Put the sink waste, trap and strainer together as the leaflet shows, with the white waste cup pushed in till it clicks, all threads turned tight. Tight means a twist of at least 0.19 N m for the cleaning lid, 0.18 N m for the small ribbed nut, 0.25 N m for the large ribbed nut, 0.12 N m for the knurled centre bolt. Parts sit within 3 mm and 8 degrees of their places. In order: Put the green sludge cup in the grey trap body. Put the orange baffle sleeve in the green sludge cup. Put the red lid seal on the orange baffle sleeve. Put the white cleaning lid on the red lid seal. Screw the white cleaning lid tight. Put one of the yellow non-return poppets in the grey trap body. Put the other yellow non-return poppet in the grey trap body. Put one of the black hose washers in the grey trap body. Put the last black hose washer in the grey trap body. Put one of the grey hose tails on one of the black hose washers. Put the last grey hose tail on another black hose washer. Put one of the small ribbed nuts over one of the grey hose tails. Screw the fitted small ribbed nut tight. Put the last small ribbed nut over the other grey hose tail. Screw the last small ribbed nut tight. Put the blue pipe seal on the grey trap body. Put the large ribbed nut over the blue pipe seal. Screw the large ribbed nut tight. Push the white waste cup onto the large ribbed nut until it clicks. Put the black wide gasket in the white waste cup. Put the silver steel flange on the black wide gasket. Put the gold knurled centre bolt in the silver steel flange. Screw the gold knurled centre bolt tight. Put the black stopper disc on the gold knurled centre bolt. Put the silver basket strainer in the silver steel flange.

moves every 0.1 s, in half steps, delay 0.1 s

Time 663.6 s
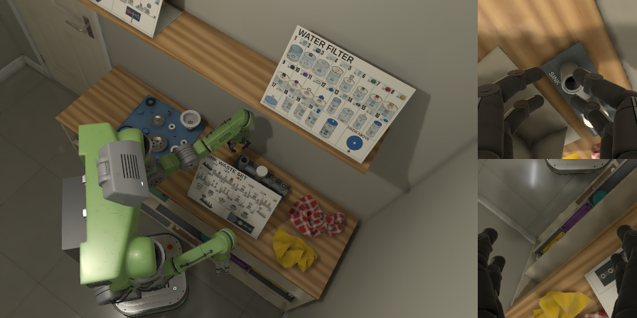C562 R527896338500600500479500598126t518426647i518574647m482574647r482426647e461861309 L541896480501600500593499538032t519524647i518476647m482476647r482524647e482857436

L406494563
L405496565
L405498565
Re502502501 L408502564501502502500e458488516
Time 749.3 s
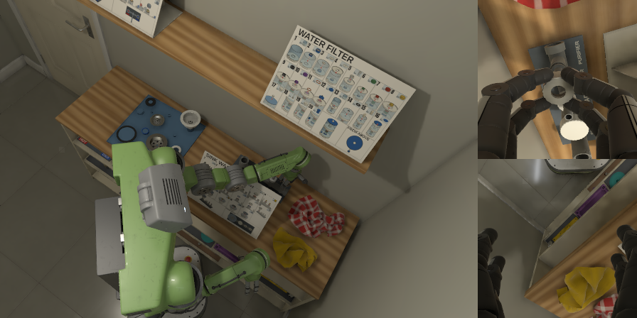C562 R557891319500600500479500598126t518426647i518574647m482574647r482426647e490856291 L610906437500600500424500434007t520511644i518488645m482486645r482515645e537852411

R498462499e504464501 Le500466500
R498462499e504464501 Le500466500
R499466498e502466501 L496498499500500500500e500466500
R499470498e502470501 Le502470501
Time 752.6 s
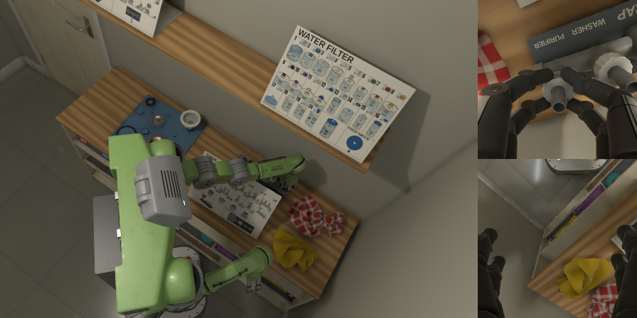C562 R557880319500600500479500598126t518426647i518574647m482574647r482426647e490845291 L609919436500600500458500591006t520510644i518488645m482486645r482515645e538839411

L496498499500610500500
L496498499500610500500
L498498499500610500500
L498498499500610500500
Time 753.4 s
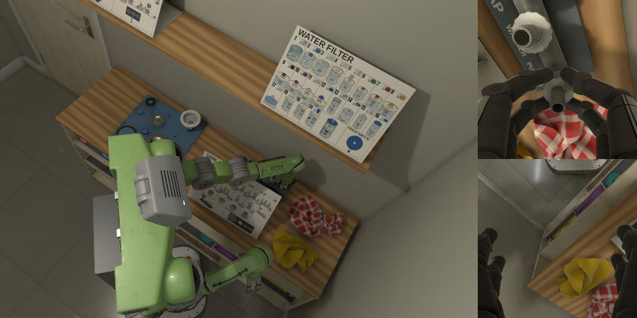C562 R557880319500600500479500598126t518426647i518574647m482574647r482426647e490845291 L609919437500600499593500537006t520510644i518488645m482486645r482515645e538838412

L498498499502610501500e502494499
L498498499500610500500
L498498499500610500500e502496501
L499498498500610500500
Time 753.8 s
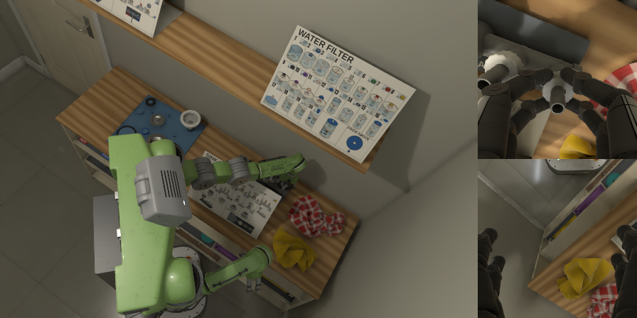C562 R557880319500600500479500598126t518426647i518574647m482574647r482426647e490845291 L609919437500600500594500467006t520510644i518488645m482486645r482515645e539837412

L499498498500610500500e501498498
L499498498500610500500
L499498498501610498500
L499498498501610498500
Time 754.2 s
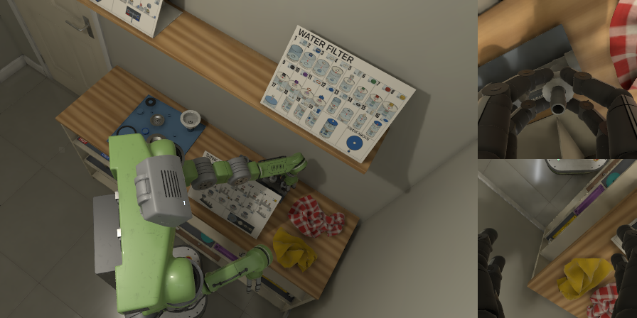C562 R557880319500600500479500598126t518426647i518574647m482574647r482426647e490845291 L609919437500600500532500405006t520510644i518488645m482486645r482515645e539837412

L499498498502602501500
L499498498502564501500
L497498497500524500500
hold
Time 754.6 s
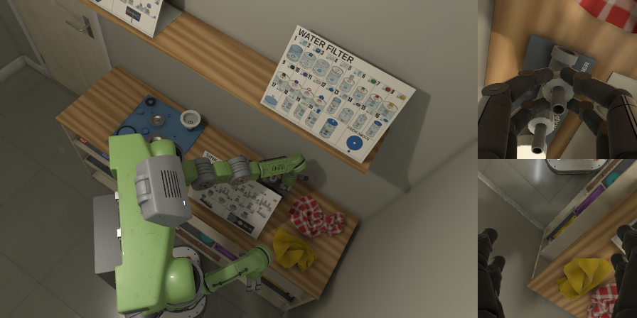C562 R557880319500600500479500598126t518426647i518574647m482574647r482426647e490845291 L610919437500600500473500404006t520510644i518488645m482486645r482515645e539836412

hold
Lt499490495i500520490
L497498497501496498500t499495497i500513494m500515494r500484493
L497498497501486498500t499505501i500500499m500502499r500497498
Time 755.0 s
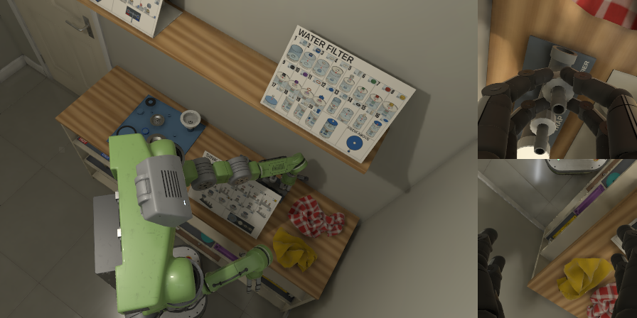C562 R557880319500600500479500598126t518426647i518574647m482574647r482426647e490845291 L609919437500600500474500403006t521510644i518488645m482486645r482515645e539836412

L497498497500474500500t498512503i500490502m500492502r500507501
L497498497500454500500t498512503i500489502m500491502r500508501
L498498499500432500500t498511502i500489502m500491502r500509502
L498498499500410500500t499505501i500494501
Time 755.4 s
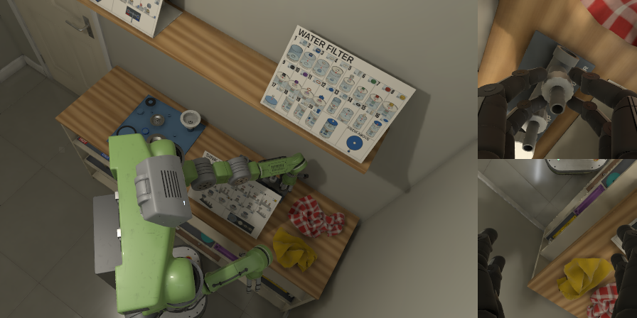C562 R557880319500600500479500598126t518426647i518574647m482574647r482426647e490845291 L609919437500600500499500400026t519521647i518479646m482479647r482521646e539836412

L496496499501398498500t500501500i500499500m500499500r500502500
L494498498502394499500t500499500r500499500
L494498498500392500500
L498496499500392500500r500499500
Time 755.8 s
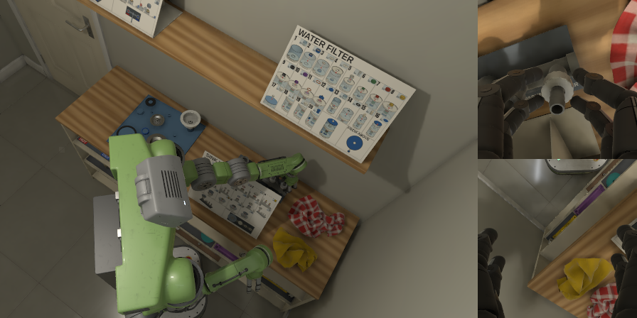C562 R557880319500600500479500598126t518426647i518574647m482574647r482426647e490845291 L609919437500600500574500433031t518524647i518476647m482477647r482523647e538838411

L496498499500392500500
L497498497500392500500
L497498497500392500500
L496496499500392500500
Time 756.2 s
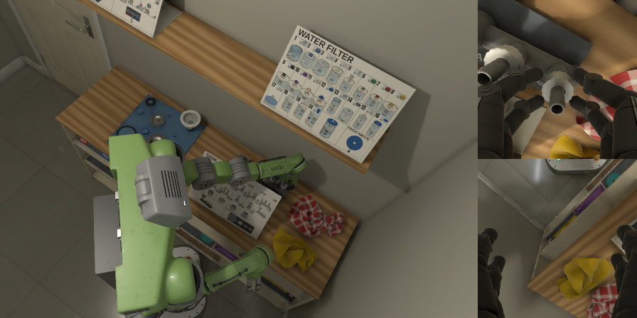C562 R557880319500600500479500598126t518426647i518574647m482574647r482426647e490845291 L609919437500600500600500507031t518524647i518477647m482477647r482523647e539838412

L496498499500392500500
L496498499500392500500
L497496497502394501500
L497498497502392501500
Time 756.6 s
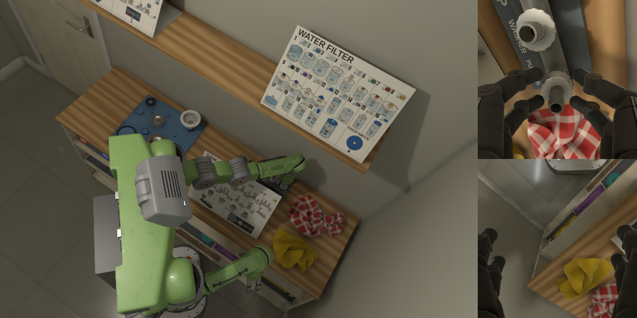C562 R557880319500600500479500598126t518426647i518574647m482574647r482426647e490845291 L609919437500600500565500576031t518524647i518477647m482477647r482523647e538838412

L497498497500392500500
L496498499500392500500
L496496499500392500500
L496496499501392498500
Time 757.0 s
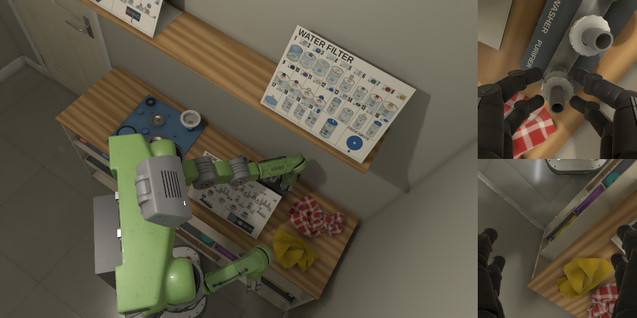C562 R557880319500600500479500598126t518426647i518574647m482574647r482426647e490845291 L609919437500600500491500600031t518524647i518477647m482477647r482523647e538839411

L496498499501392498500
L496498499500392500500
L499496498500392500500
L497498497500392500500
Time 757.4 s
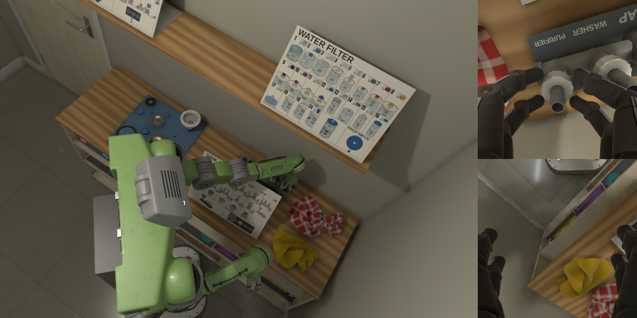C562 R557880319500600500479500598126t518426647i518574647m482574647r482426647e490845291 L609919437500600500422500563031t518524647i518477647m482477647r482523647e538839411

L496498499500394500500
L496498499500394500500
L498496499501392498500
L498496499501392498500
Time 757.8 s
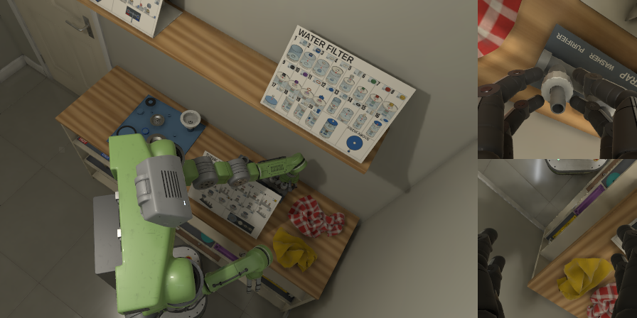C562 R557880319500600500479500598126t518426647i518574647m482574647r482426647e490845291 L609919437500600500401500489031t518524647i518477647m482477647r482523647e538840411

L496498499500400500500
L496498499500436500500
hold
L497498497500496500500
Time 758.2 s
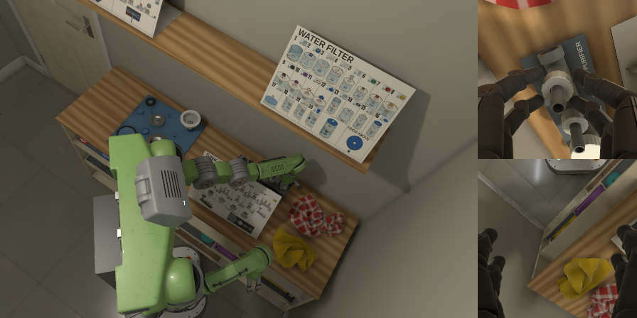C562 R557880319500600500479500598126t518426647i518574647m482574647r482426647e490845291 L609919437500600500417500444031t518524647i518477647m482477647r482523647e538839411

hold
hold
L496498499501502498500t500496500i500503500m500503500r500497500
L496498499501508498500t500491500i500508500m500509500r500491500
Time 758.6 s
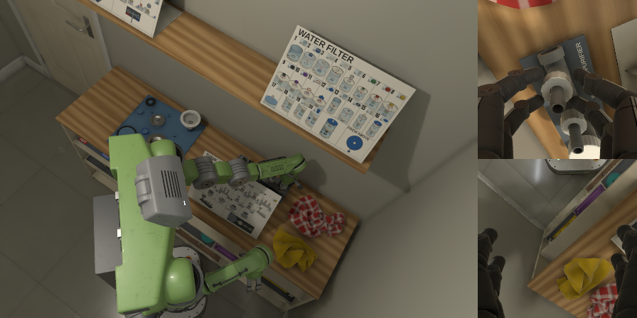C562 R557880319500600500479500598126t518426647i518574647m482574647r482426647e490845291 L609919436500600500417500444030t518523647i518477647m482477647r482523647e538840411

L496498499500520500500t500493500i500506500m500506500r500494500
L498498499500536500500t500494498i500509498m500509497r500491497
L498498499500560500500t500489495i500517493m500517493r500483493
L496496499500582500500t500483492i500525488m500525488r500475488
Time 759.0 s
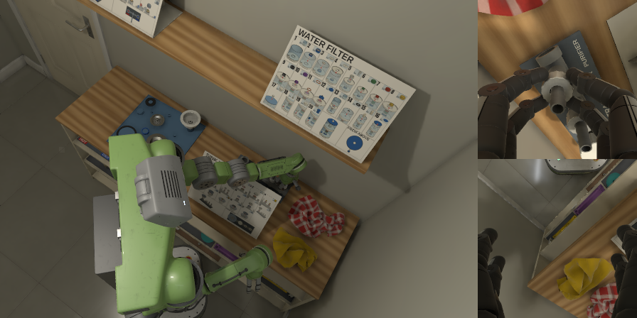C562 R557880319500600500479500598126t518426647i518574647m482574647r482426647e490845291 L609919437500600500408500461017t519516646i518483646m482484646r482516646e538840411

L496496499500598500500m500525488r500476488
L497496497500604500500m500523489r500477489
L497494497500608500500
L497494497500608500500
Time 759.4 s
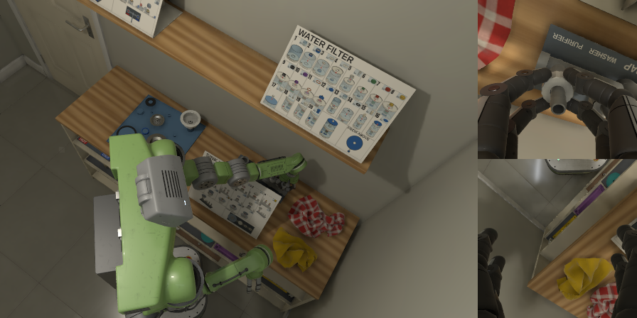C562 R557880319500600500479500598126t518426647i518574647m482574647r482426647e490845291 L609920437500600500409500541011t520513645i518486645m482487645r482513645e538839411

L497494497500608500500
L496494499500610500500
L496494499500610500500
L496494499500608500500
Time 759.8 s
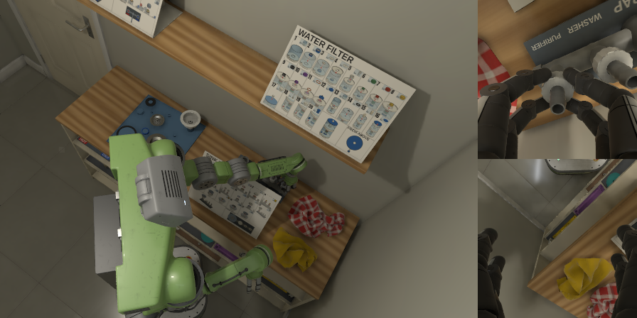C562 R557880319500600500479500598126t518426647i518574647m482574647r482426647e490845291 L609920437500600499467501594011t520513645i518486645m482487645r482513645e538838412

L496494499500610500500
L496494499500610500500e500500500
L496494499500608500500
L496494499500608500500
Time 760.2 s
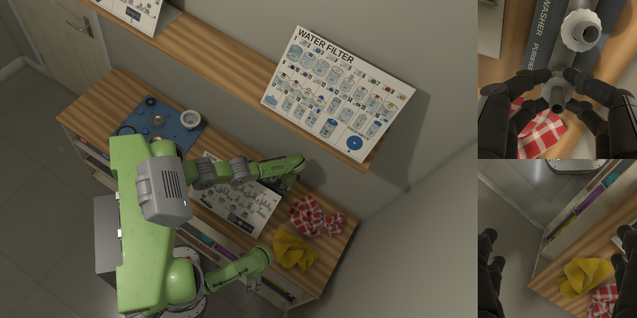C562 R557880319500600500479500598126t518426647i518574647m482574647r482426647e490845291 L609920436500600499536501593011t520513645i518486645m482487645r482513645e539838412

L496494499501610498500
L496494499501610498500
L496494499500608500500
L498494499500608500500
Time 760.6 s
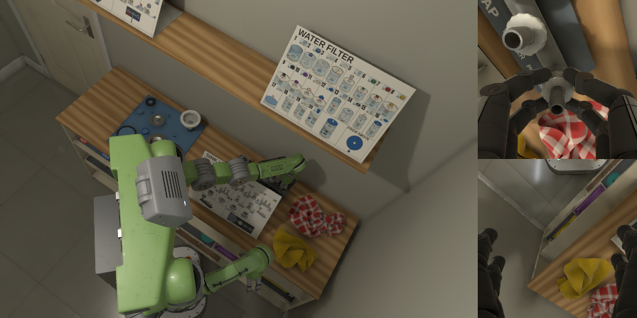C562 R557880319500600500479500598126t518426647i518574647m482574647r482426647e490845291 L609920436500600500592500539011t520513645i518486645m482487645r482513645e538839411

L498494499500608500500
L496494499500610500500e499498498
L498494499501610498500
L498494499500608500500
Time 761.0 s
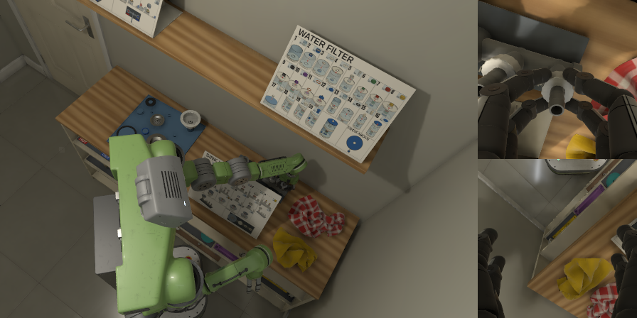C562 R557880319500600500479500598126t518426647i518574647m482574647r482426647e490845291 L609920436500600500587500452011t520513645i518486645m482486645r482513645e539838411

L498494499500608500500
L498494499500610500500
Re504498501 L498494499501610498500e498504499
L499494498501608498500
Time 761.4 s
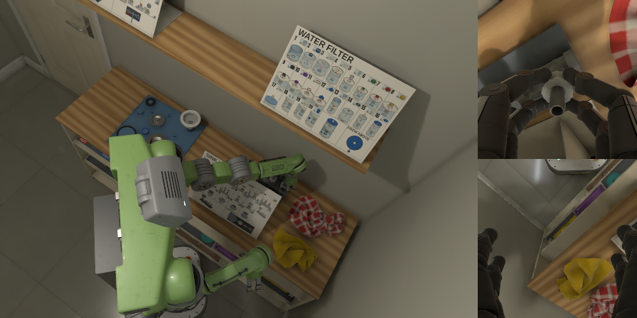C562 R557880319500600500479500598126t518426647i518574647m482574647r482426647e490845291 L609920437500600500526500403011t520513645i518486645m482487645r482513645e539837411

L499494498500608500500
L499494498500602500500
L499494498500564500500
L497494497500524500500
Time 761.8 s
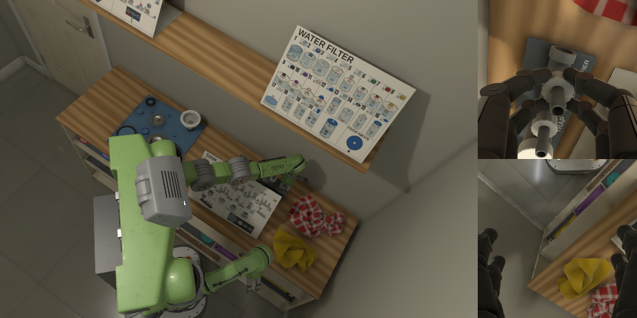C562 R557880319500600500479500598126t518426647i518574647m482574647r482426647e490845291 L609920437500600500463500407011t520513645i518486645m482487645r482513645e539836412

R499500498
hold
Lr500479490
Lt499492496i500515493m500515493r500485493
L499494498500496500500t499502500i500502499m500501499r500499499
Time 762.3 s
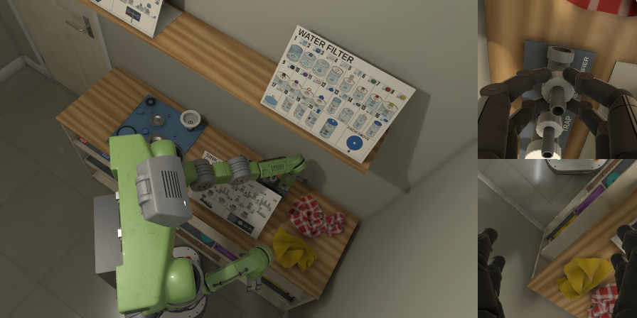C562 R557880319500600500479500598126t518426647i518574647m482574647r482426647e490845291 L609920437500600500459500409011t520513645i518486645m482487645r482513645e539836412

L499494498500486500500t499509501i500492501m500492501r500508501
L497494497501474498500t499510501i500491501m500490501r500509501
L497496497501452498500t499509501i500490501m500490501r500509501
L495500496500428500500t499504501i500495501m500495501r500507501
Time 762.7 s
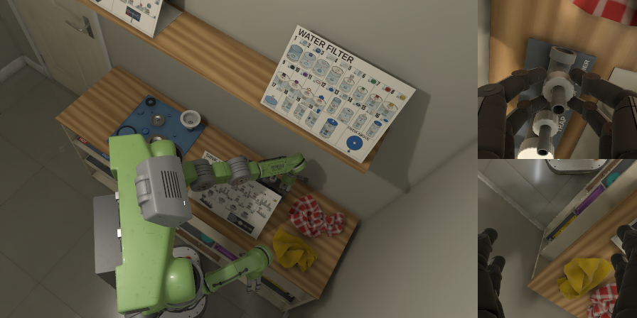C562 R557880319500600500479500598126t518426647i518574647m482574647r482426647e490845291 L610919437501600500478500402029t519523646i518478646m482478646r482522646e539837411

L496500499500408500500t499500500i500499500m500499500r500502500
L496500499500396500500t500499500i500501500m500501500r500499500
L496498499500390500500i500501500
L496498499500390500500
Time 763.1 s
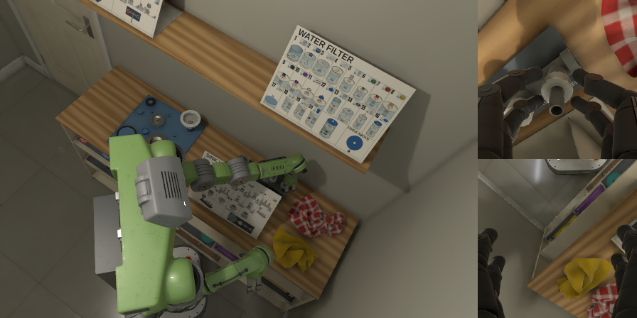C562 R557880319500600500480500598126t518426647i518574647m482574647r482426647e490845291 L610920437500600500549500413031t518524647i518477646m482476647r482524646e539838411

L496498499500390500500
L495498496500390500500
L497496497500390500500
L496498499500390500500
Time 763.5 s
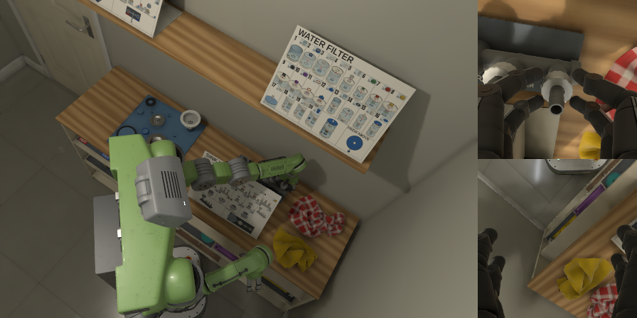C562 R557880319500600500479500598126t518426647i518574647m482574647r482426647e490845291 L609920436500600500594500466031t518524647i518477646m482477647r482523646e539838411

L498496499500388500500
L496498499500388500500
L496496499500390500500
L496498499500390500500
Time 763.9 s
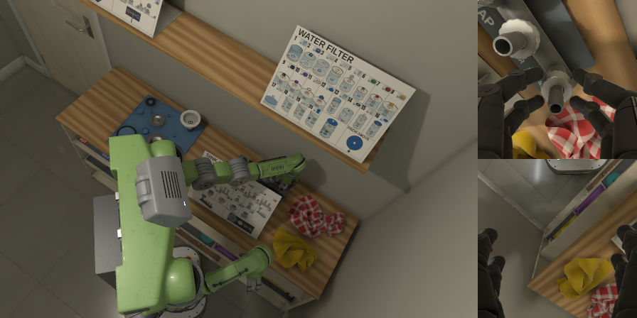C562 R557880319500600500479500598126t518426647i518574647m482574647r482426647e490845291 L609919437500600499584501554031t518524647i518477646m482477647r482523646e538839412

L497498497502388501500
L497498497502390501500
L497496497500390500500
L496496499501390498500e501492502
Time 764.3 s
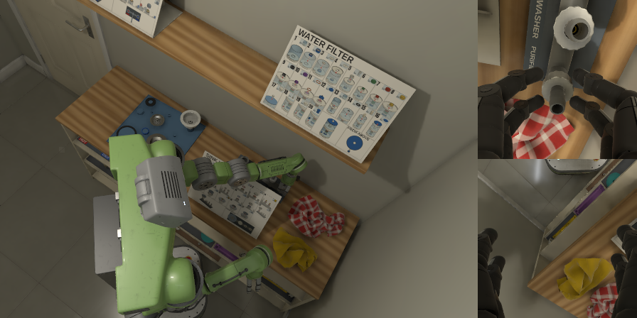C562 R557880319500600500479500598126t518426647i518574647m482574647r482426647e490845291 L609919436500600500517500598031t518524647i518477646m482477647r482523646e538839411

L496498499500390500500
L496498499500390500500
L496498499500388500500
L496496499501388498500
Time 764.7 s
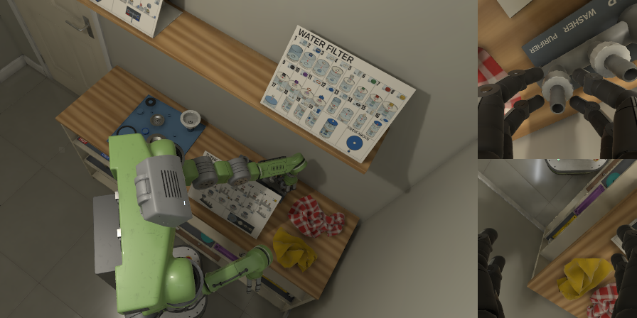C562 R557880319500600500479500598126t518426647i518574647m482574647r482426647e490845291 L609920437500600500449500586031t518524647i518477646m482477647r482523646e539838412

L498496499501390498500
L497498497500390500500
L497496497500390500500
L496498499500388500500
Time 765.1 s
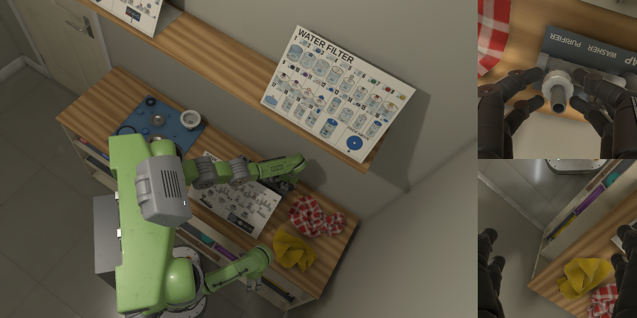C562 R557880319500600500479500598126t518426647i518574647m482574647r482426647e490844291 L609919436500600500401500511031t518524647i518477646m482477647r482523646e538839411

L496498499500388500500
L496498499501398498500
L498496499501436498500
L496498499500476500500
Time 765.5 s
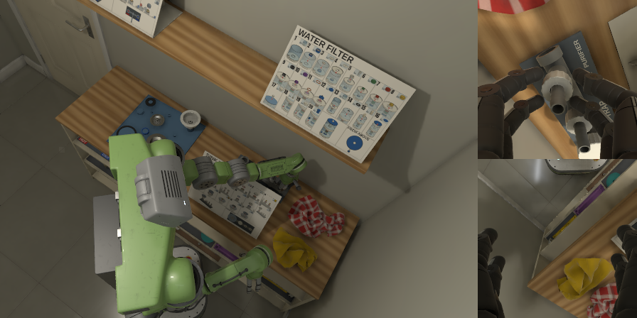C562 R557880319500600500479500598126t518426647i518574647m482574647r482426647e490845291 L609919437500600500416500446031t518524647i518477646m482477647r482523646e538840411

hold
L497498497
hold
hold
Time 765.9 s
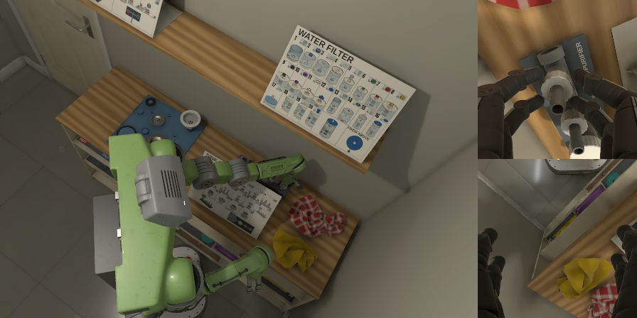C562 R557880319500600500479500598126t518426647i518574647m482574647r482426647e490844291 L609919436500600500417500444031t518524647i518477646m482477647r482523646e538839411

hold
L497496497
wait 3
L496498499500502500500t500494500i500505500m500505500r500495500
L496498499500506500500t500489500i500511500m500511500r500489500
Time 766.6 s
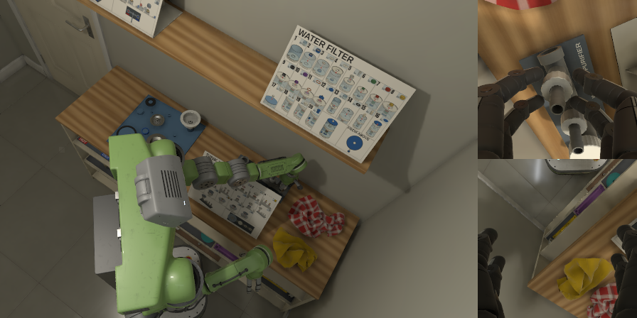C562 R557880319500600500479500598126t518426647i518574647m482574647r482426647e490844291 L609919436500600500417500444030t518523647i518477646m482477647r482523646e538839411

L498498499500520500500t500493500i500506500m500506500r500494500
L498498499500536500500t500495498i500508497m500509497r500492497
L496496499500560500500t500491495i500514493m500515493r500485493
L497496497500582500500t500486493i500521490m500521490r500478490
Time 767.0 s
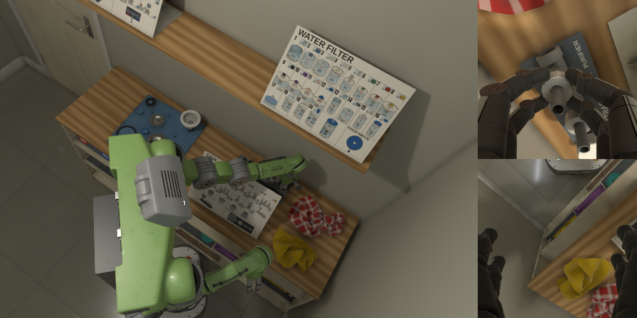C562 R557880319500600500479500598126t518426647i518574647m482574647r482426647e490845291 L609919436500600500408500462015t519515646i518484646m482484646r482516646e538839411

L497496497500596500500t500486494i500521491m500522490r500478490
L497494497500604500500t500486493i500522490m500523489r500477489
L497494497500608500500t499486494i500521491m500522490
L497494497500610500500i500521490
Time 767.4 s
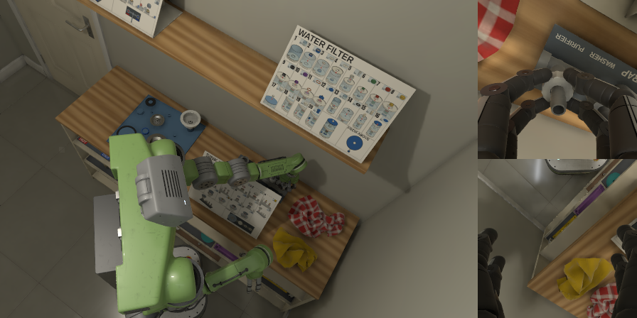C562 R557880319500600500479500598126t518426647i518574647m482574647r482426647e490844291 L609920436500600500405500532010t519513645i518487645m482486645r482515645e538839411

L497494497500610500500m500521490e500500500
L497494497500608500500
L497494497500608500500
L499494498500610500500
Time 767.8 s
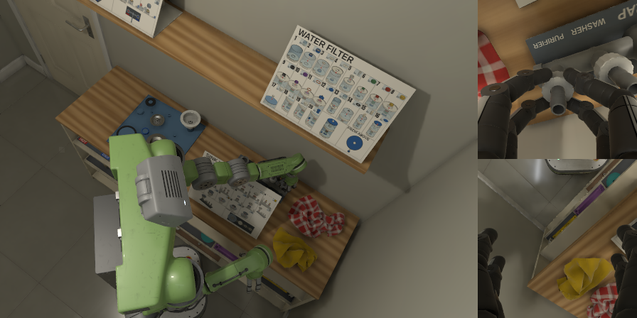C562 R557880319500600500479500598126t518426647i518574647m482574647r482426647e490845291 L609920436500600500458500591011t519513645i518487645m482486645r482515645e538839411

L499494498500610500500
L499494498500608500500
L499494498500608500500
L499494498500610500500e500500500
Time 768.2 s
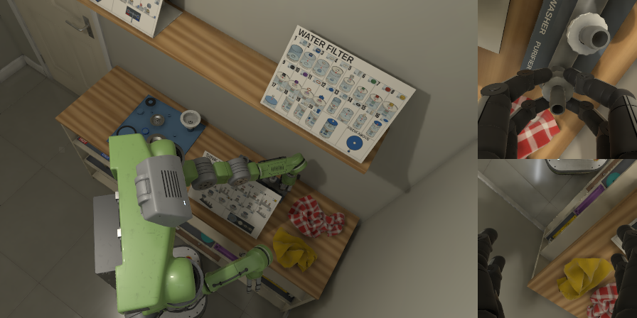C562 R557880319500600500479500598126t518426647i518574647m482574647r482426647e490845291 L609920436499600500536500593011t519513645i518487645m482486645r482515645e539838411

L499494498500610500500
L499494498500608500500
L499494498500608500500
L499494498500610500500
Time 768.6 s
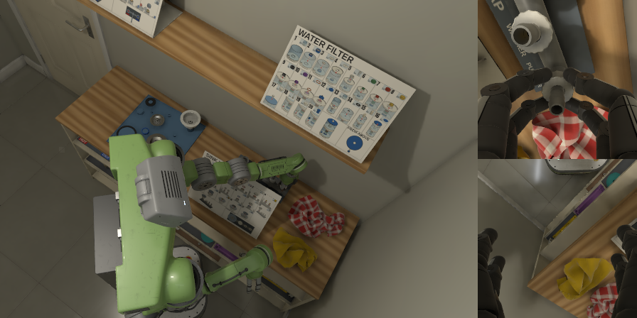C562 R557880319500600500479500598126t518426647i518574647m482574647r482426647e490845291 L609920437499600500592501539011t519513645i518487645m482486645r482515645e539838411

L497494497500608500500
Re504498501 L497494497498608499500e498502499
L497494497498608499500
L497494495500610500500
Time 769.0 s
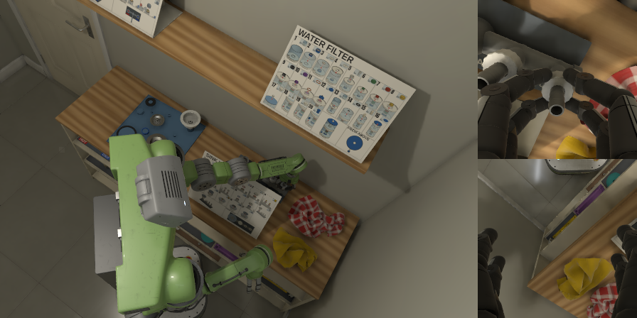C562 R557880319500600500479500598126t518426647i518574647m482574647r482426647e490844291 L609920437499600500596501470011t519513645i518487645m482486645r482515645e539838411

L497494495501610498500
L497494497500608500500
L497494497500608500500
L497494497500608500500
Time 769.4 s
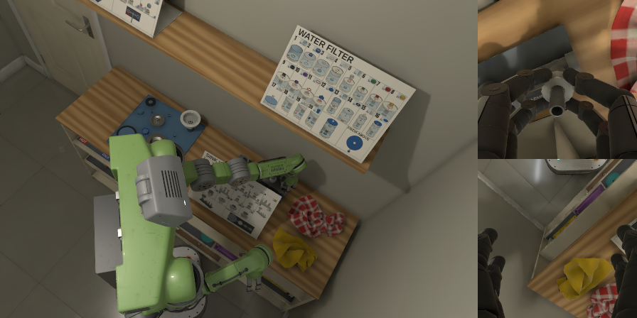C562 R557880319500600500479500598126t518426647i518574647m482574647r482426647e490844291 L609920437500600500536500407010t519513645i518487645m482486645r482514645e539837411

L497494497500608500500
L497494497500602500500e504494501
L497494497500566500500
hold
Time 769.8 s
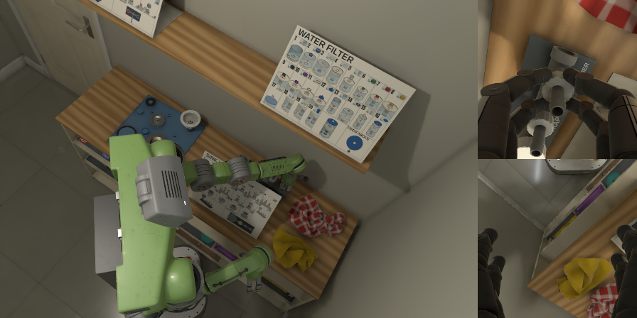C562 R557880319500600500479500598126t518426647i518574647m482574647r482426647e490845291 L609920437500600500463500407010t519513645i518487645m482486645r482514645e539837411

Lt499490495i501517492m501518492r501481491
Lt499492497i501513495m501514495r501484494
Li501513495m501514495r501484494
Li501514495m501515494r501484494
L497494497i501514494m501515493r501484493
L497492497i502514494m502515493r502484493
